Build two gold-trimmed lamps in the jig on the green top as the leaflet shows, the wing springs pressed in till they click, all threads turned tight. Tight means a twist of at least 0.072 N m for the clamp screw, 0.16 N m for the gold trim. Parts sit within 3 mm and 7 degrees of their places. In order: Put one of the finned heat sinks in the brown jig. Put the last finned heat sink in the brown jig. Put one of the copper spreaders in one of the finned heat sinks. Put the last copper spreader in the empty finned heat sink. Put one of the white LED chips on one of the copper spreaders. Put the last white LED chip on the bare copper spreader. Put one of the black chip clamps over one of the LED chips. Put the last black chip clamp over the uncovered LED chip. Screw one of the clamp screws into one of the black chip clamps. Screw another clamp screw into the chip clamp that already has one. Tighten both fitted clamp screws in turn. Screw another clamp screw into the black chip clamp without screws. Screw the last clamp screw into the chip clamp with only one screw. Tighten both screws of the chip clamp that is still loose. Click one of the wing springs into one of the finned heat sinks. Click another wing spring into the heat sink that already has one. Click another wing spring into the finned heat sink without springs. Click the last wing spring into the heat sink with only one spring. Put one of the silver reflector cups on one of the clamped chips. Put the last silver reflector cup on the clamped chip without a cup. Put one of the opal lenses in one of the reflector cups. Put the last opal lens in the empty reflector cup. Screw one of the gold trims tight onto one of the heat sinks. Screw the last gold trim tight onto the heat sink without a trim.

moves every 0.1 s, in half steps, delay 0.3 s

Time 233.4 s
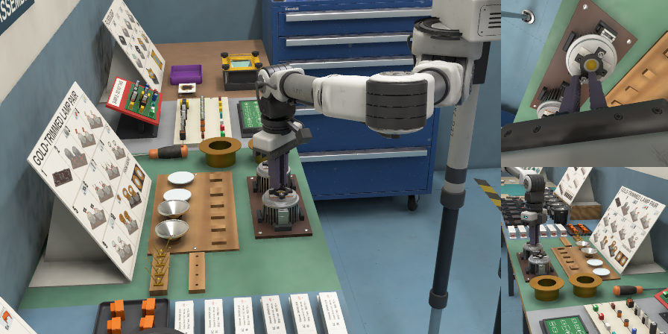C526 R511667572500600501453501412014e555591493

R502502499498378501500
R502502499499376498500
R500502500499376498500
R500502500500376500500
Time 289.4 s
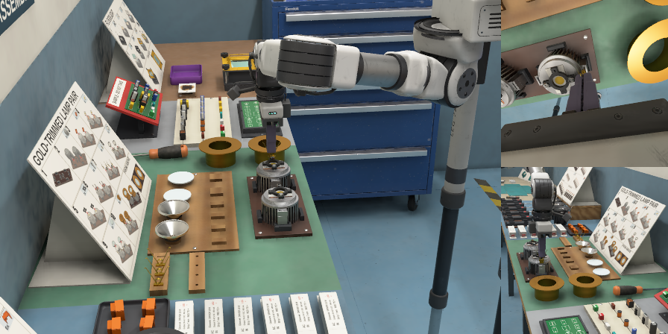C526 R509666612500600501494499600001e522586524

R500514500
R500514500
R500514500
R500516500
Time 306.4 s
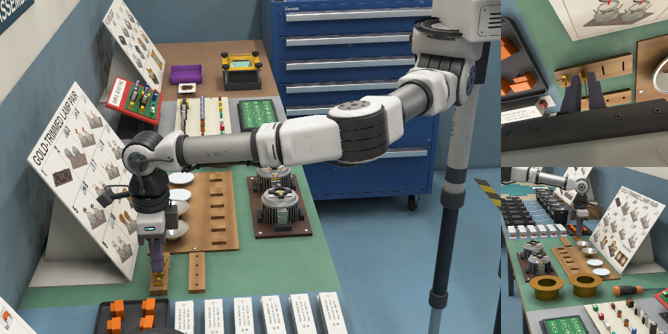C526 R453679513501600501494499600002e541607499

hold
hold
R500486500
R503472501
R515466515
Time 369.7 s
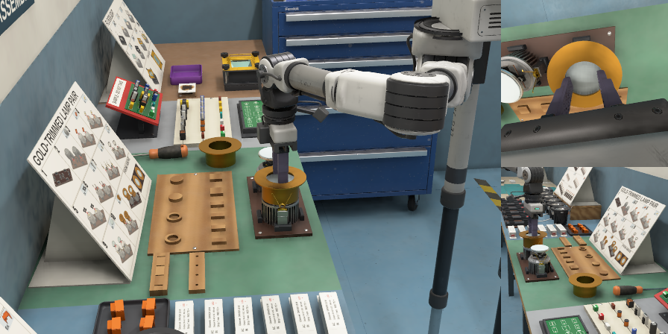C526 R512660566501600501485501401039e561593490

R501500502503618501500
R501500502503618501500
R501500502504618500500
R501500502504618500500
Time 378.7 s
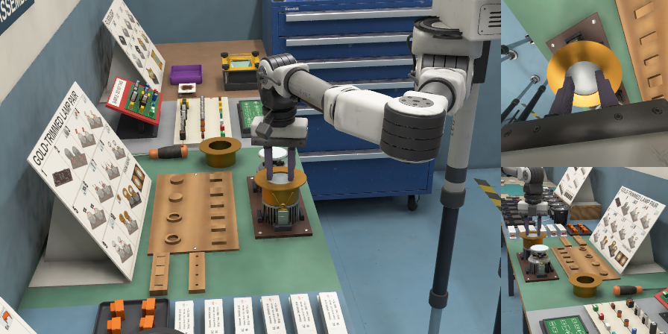C526 R512661566501600501401501485033e561601489

R500500500499382498500
R498500501499382498500
R500500500497380499500
R500500500498380501500e503484501
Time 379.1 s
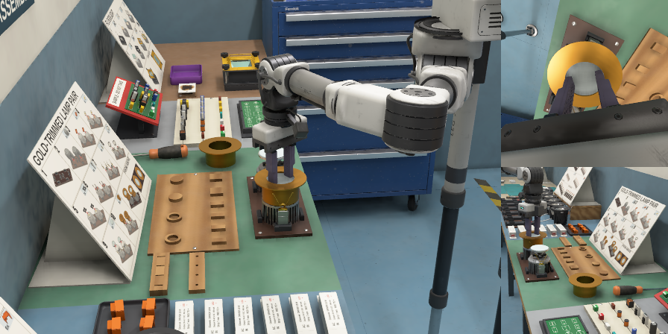C526 R512661566501600502447502415033e561598489

R500500500500382500500
R500500500499382498500
R500500500499382498500
R500500500499382498500
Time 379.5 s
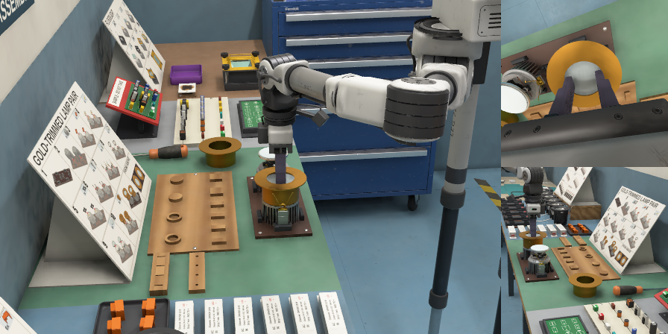C526 R512661566500600501520501402033e562594489

R500500500499382498500
R500500500497382499500e500478504
R501500502497390499510
R500500500500430500500
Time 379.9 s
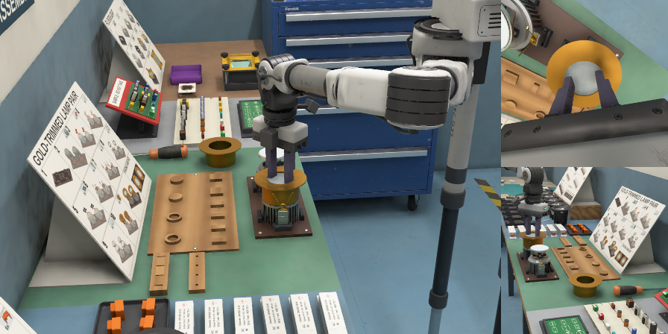C526 R512661566501600502588500452033e562588490

R500500500500474500500
hold
R500500500500508500500
R500500500500548500500
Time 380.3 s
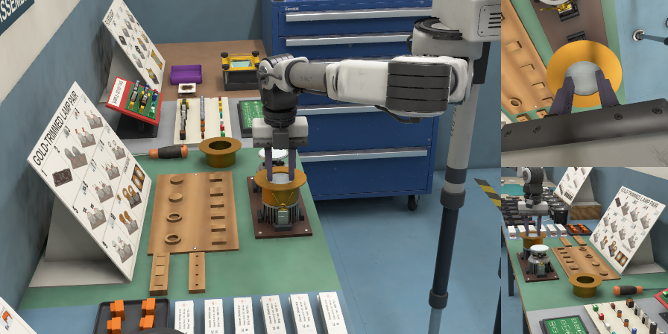C526 R512661566501600501600499502038e562586491

R500500500501592502500
R500500500501614502500
R500500500501618502500e498530495
R500500500503618501500
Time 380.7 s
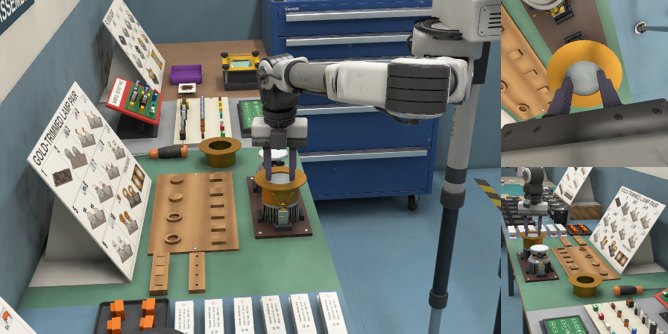C526 R512661566501600501595500469038e562587491

R500500500503618501500
R500500500503618501500
R501500502503618501500
R501500502503618501500
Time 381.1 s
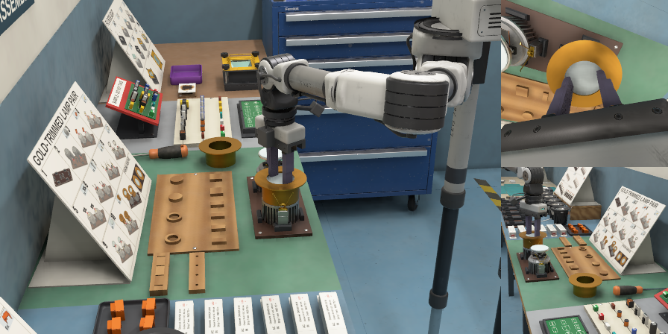C526 R512661566501600501539500408038e561592490

R501500502503618501500e502526495
R501500502504618500500
R500500500504618498500
R503500501504618498500
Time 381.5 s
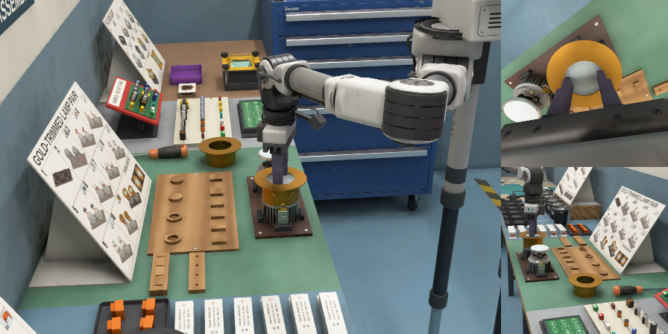C526 R512661566500600500446500416038e561596489

R503500501502618499500
R503500501502618499500e499522498
R502500499502618499500
R502500499502618499500
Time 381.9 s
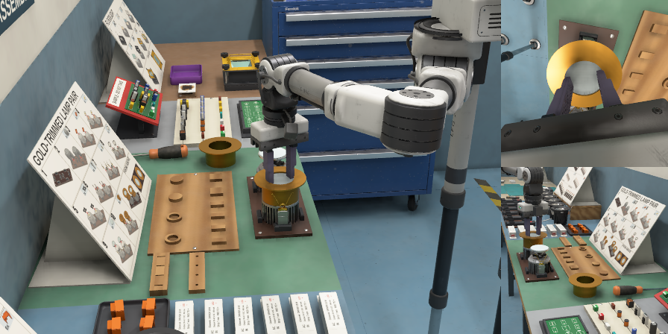C526 R512661566500600500403500476038e561600489

R500500500502618499500
R502500499501618497500
R500500500499620498500e494518501
R500500500500624500500
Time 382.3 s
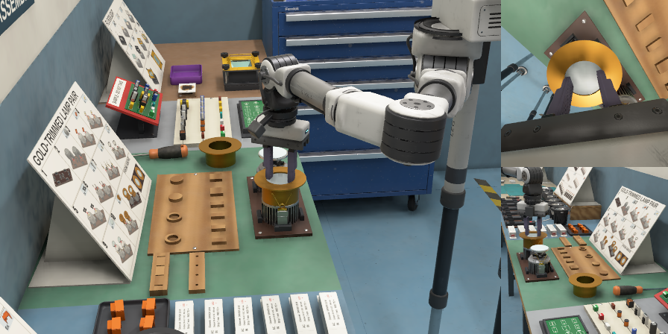C526 R512661566500600502424499565036e561604488

R502500499500618500500
R502500499501582502500
R500500500500538500500
R500500500500516500500
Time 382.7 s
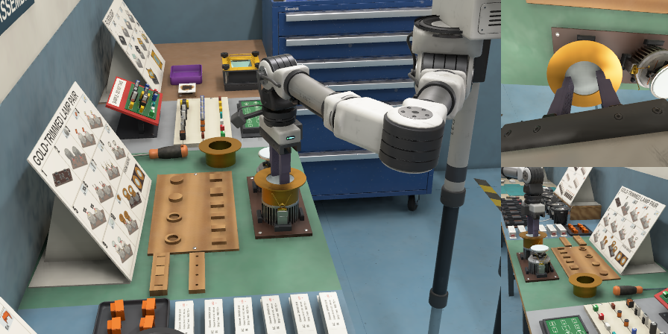C526 R512661566501600501484499599037e560607488

hold
hold
R501500502500508500495
hold
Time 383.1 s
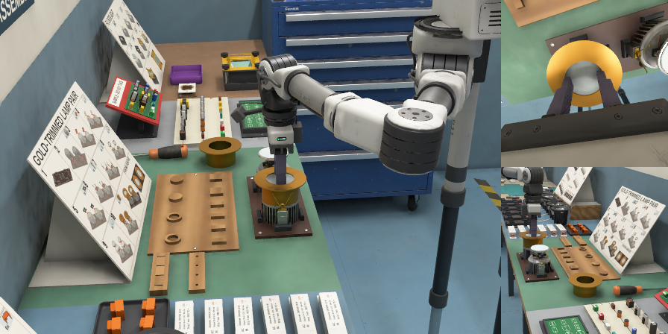C526 R512661566501600501497499600038e561607488

hold
hold
hold
hold
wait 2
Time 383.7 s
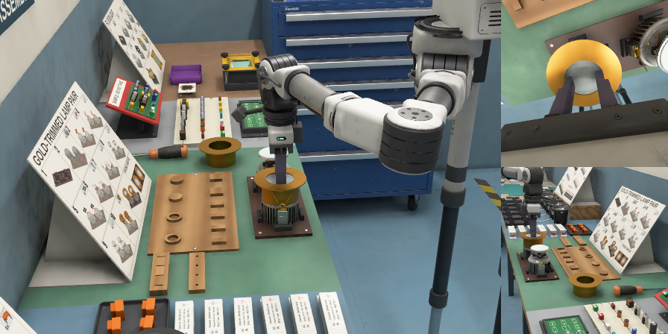C526 R512661566501600501500499600033e560607489

R492492517
R482484538
R470484566500498500500
R461492585
R457500595500498500500
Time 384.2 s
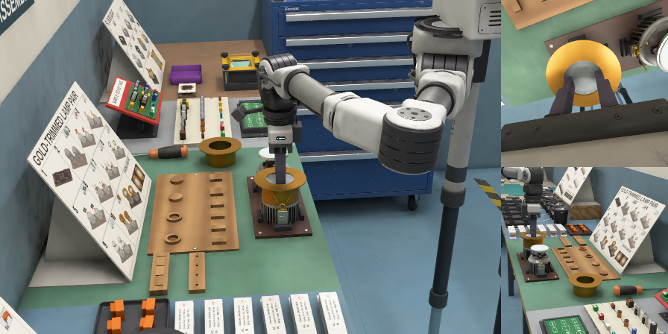C526 R511660568501600501500499600032e556606490

R456504598500498500497
R456506598
R456508598501498502500e421504583
R456508598501496502500e428506586
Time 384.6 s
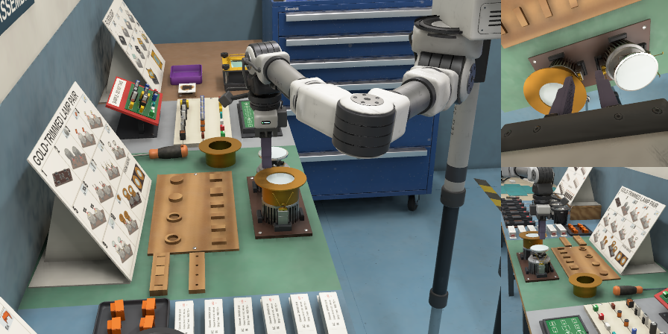C526 R503659586501600501499499600033e535603504

R455510596e435508590
R457510595
R457514597501498502500
R456516598
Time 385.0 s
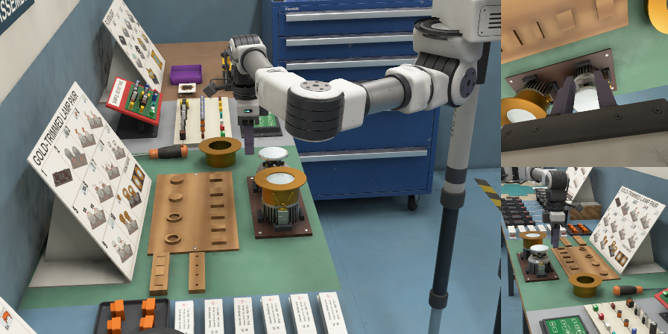C526 R494660607501600501497499600030e520604523

R455518596
R459522590500498500500
R464524581
R472524560501498502500
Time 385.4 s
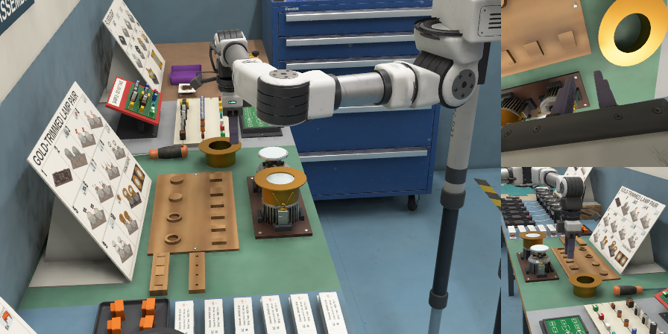C526 R484664630501600501496500600030e510605543

R483524536501498502500
R491514515
hold
hold
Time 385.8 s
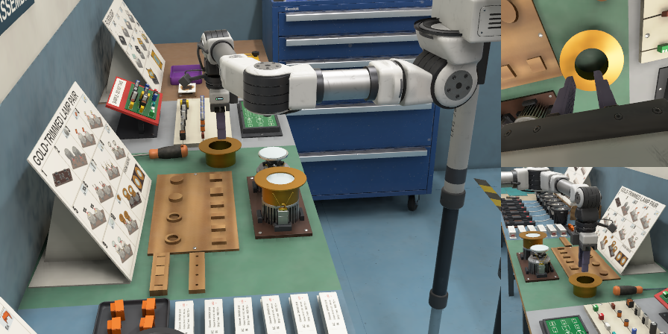C526 R478668643501600500494500600030e506608557

hold
R500514500
R501526502
R501530502
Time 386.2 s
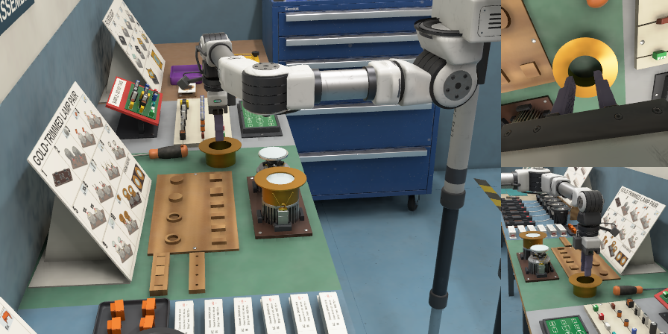C526 R477669644501600501494500600030e506608558

R500526500
R500516500
R500508500500500500519
hold
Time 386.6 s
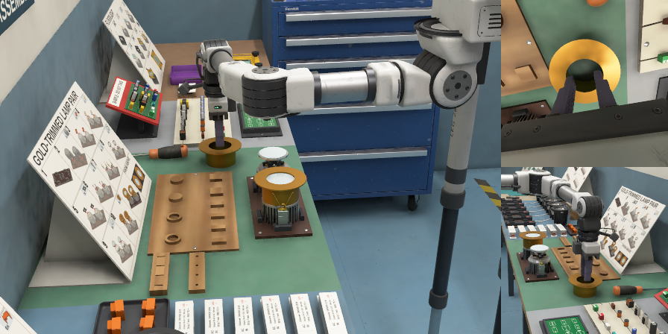C526 R477675644501600500494500600030e506611558

R500500500500502500500
hold
hold
hold
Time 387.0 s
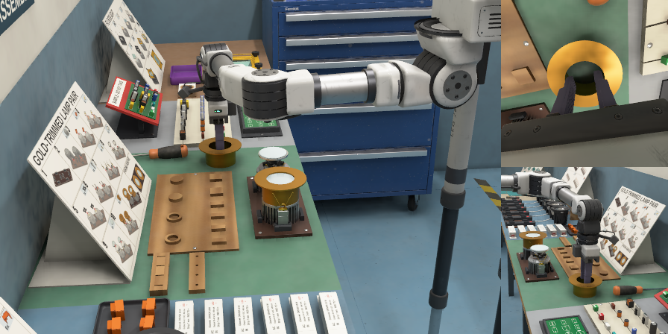C526 R477676644501600500495500600037e506611558

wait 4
R500486500500454500500
R501472497500410500500
R504456494500390500500e501486488
R510450489500388500500
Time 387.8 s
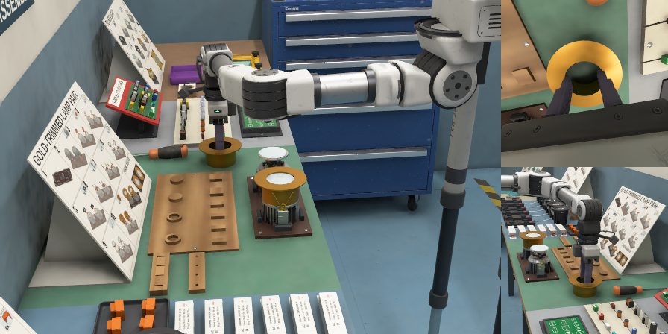C526 R477675644501600500483500599039e506611558

R517446479500388500500
R522444471500390500500
R527448462499390498500
R531454456499388498500
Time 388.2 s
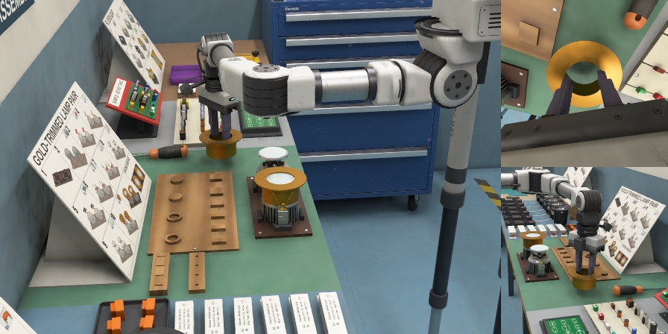C526 R479666643500600501423500564039e506606555

R534462452499388498500
R537466451499388498500
R541472449499388498500
R540476447497388499500
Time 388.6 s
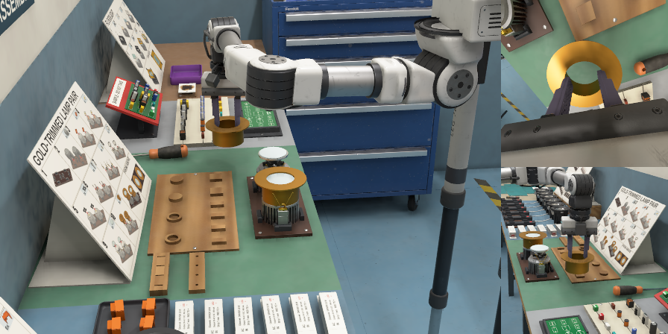C526 R485656634501600501401501488039e509599545

R540480447497388499500e529472446
R540482447500390500500e532476444
R541486445500390500500
R543488444499388498500
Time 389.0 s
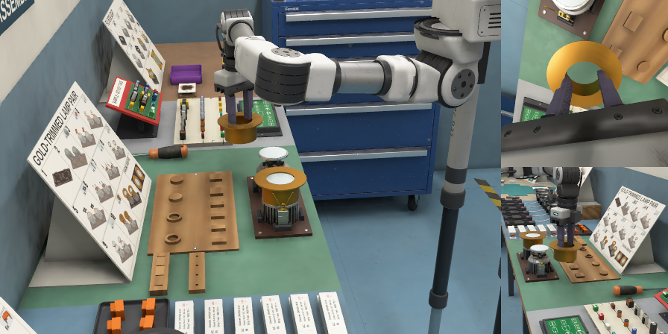C526 R494650622501600501449501414039e515593533

R541490445499388498500
R538494448499388498500
R535498454499388498500
R530500463499390498500e539468470
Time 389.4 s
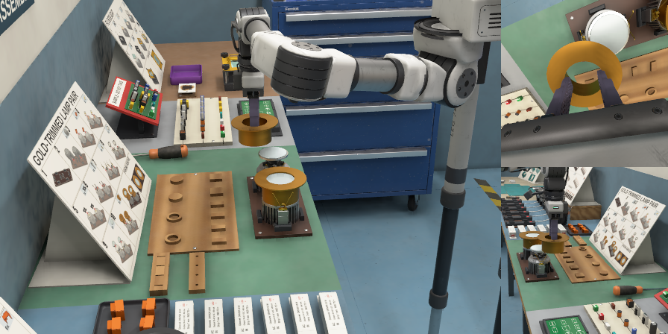C526 R502647612501600501518501402039e524587521

R521504473499390498500e531468482
R512506484499396498500e523468492
R505504491499434498500
R503500497500476500500
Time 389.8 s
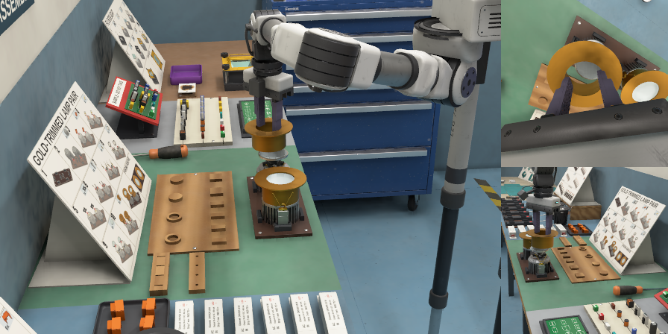C526 R509647602501600502589500454039e532579514

R500498500498496501500
hold
hold
hold
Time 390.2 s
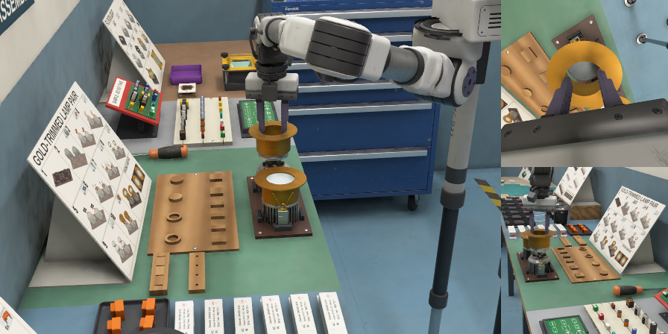C526 R510648601501600502598500482039e534576514

hold
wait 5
R500506500500486500500
R501512502500474500500
R501516502500480500500
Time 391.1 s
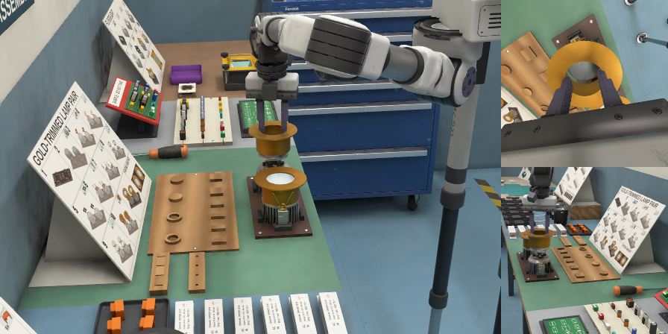C526 R510648601501600501599500483039e534576514

R500520500
R500536500502498499500
R502552499
R502542499500500500500
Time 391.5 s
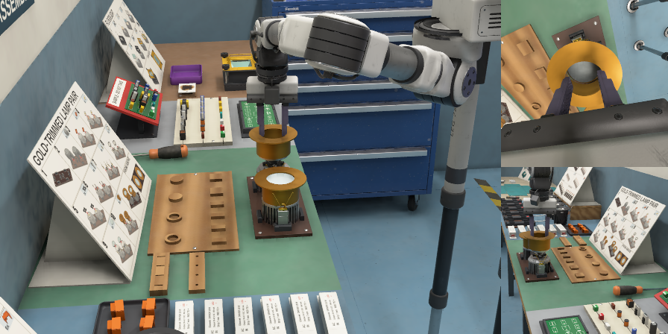C526 R510652601501600501600500494039e533576515

R500522500
R500508500
R500506500
hold
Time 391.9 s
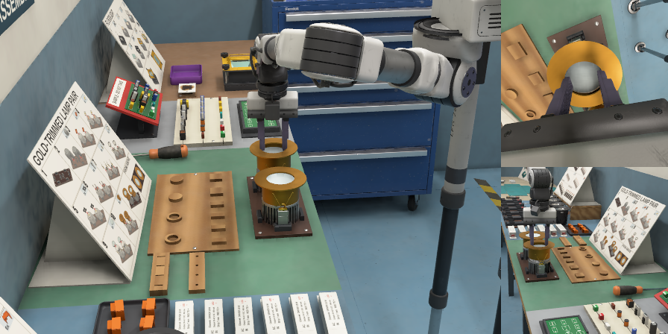C526 R510660601501600501600499495039e531579515

hold
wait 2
R500506500502546499500
R500504500502592499500e495534489
R499504498502614499500
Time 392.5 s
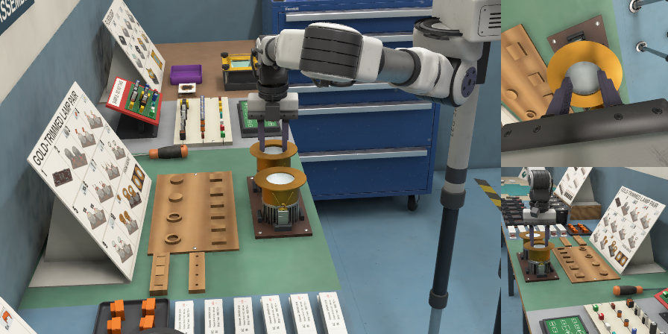C526 R510660601500600501600500495039e531579516

R499504498502616499500
R500504500502616499500
R500504500502616499500
R499504498502616499500
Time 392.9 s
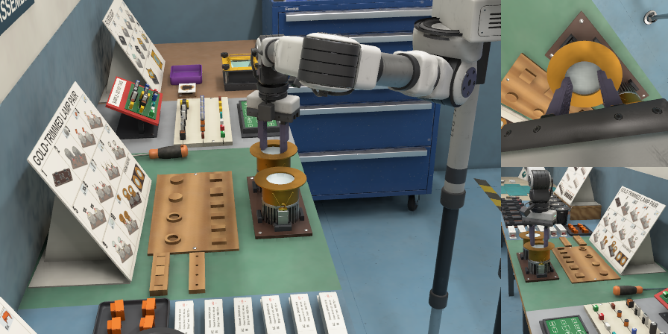C526 R510660601500600501578500437039e530585514

R499504498502616499500
R499504498502616499500e497534493
R499504498502616499500
R499504498502614499500
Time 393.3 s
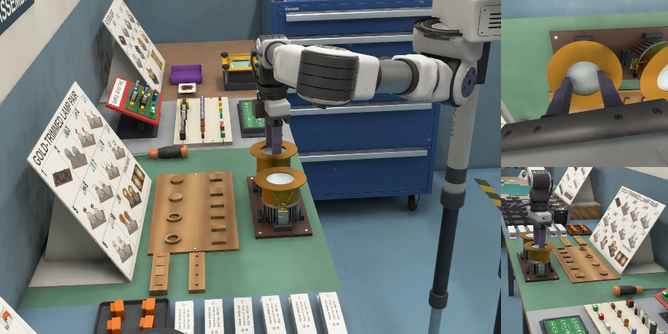C526 R510660601500600501505501400039e529589513

R497504499502614499500
R498504501502616499500
R498504501502616499500
R498504501503616501500
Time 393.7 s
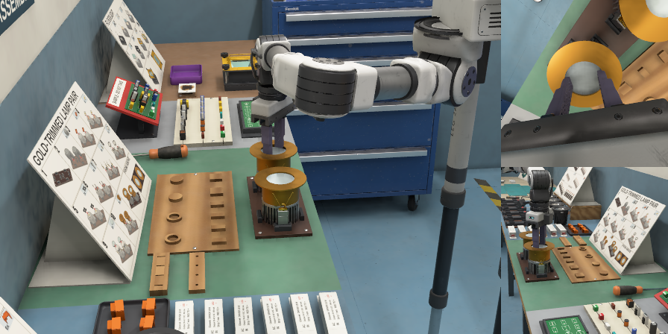C526 R510660601500600501429501429039e529594512

R498504501502616499500e498526496
R498502501502616499500
R500502500502616499500
R500502500502614499500
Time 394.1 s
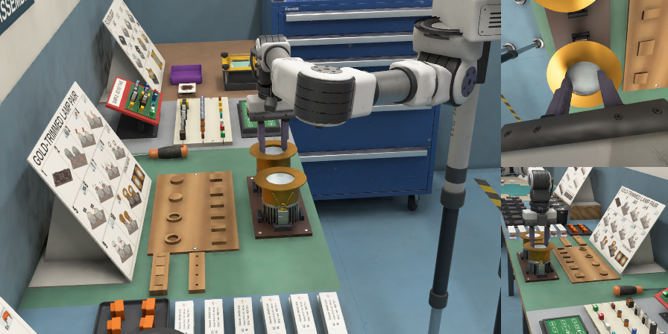C526 R510660601500600501400500505039e528598512

R500502500502614499500
R498502501502614499500
R500502500502616499500
R500502500502614499500
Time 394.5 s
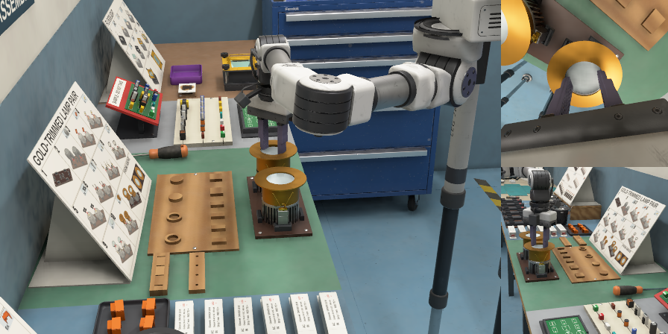C526 R510660601500600501446500584039e528601512

R500502500502614499500e499524498
R501502502502614499500
R501502502502614499500
R501502502502614499500
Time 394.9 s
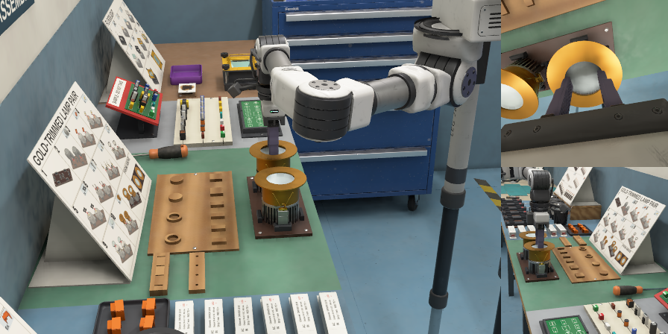C526 R510660601501600501516499599039e528604512

R500502500502608499494
R500500500502568499500
R500500500502526499494
hold
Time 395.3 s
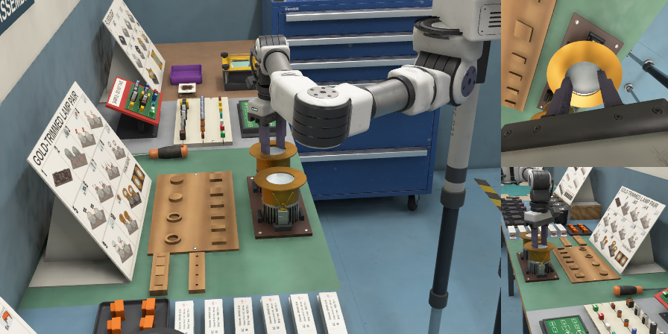C526 R510660601500600500588499547039e527606512

hold
hold
hold
hold
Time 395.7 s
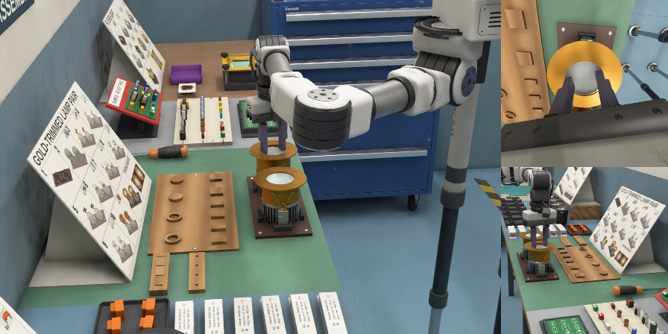C526 R510660601501600501593499536033e528607512

hold
R500498500500452500500
R500498500500404500500
R500500500499384498500
R500500500499384498500e499496503
R500500500499384498500
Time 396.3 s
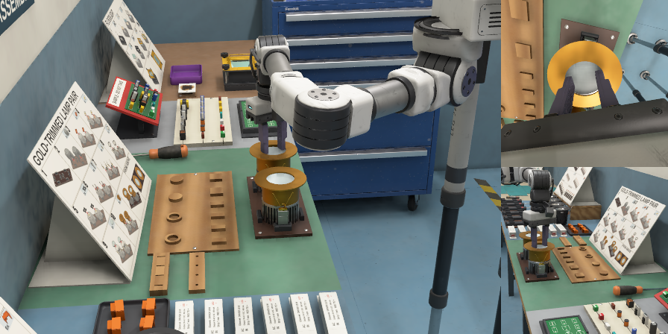C526 R510660601500600501576499565033e528605512

R500500500499382498500
R500500500499382498500
R500500500498382501500
R500500500498384501500
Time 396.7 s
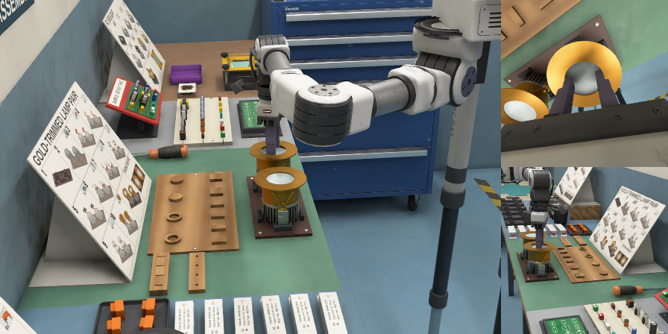C526 R510660601501600501490499600033e528604512

R500500500500384500500
R500500500502382499500
R502500499499382498500
R500500500499384498500
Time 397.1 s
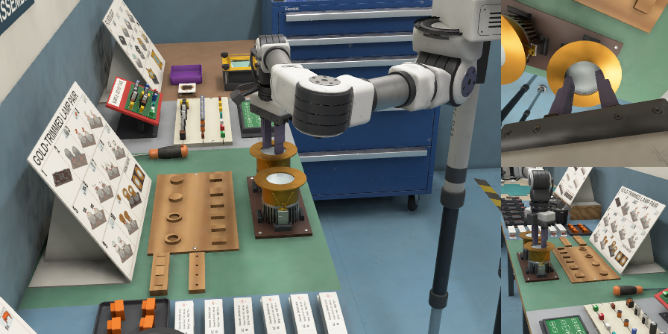C526 R510660601500600501419500558033e528600512

R500500500500384500500
R500500500500382500500e503488501
R500500500499382498500
R500500500499384498500
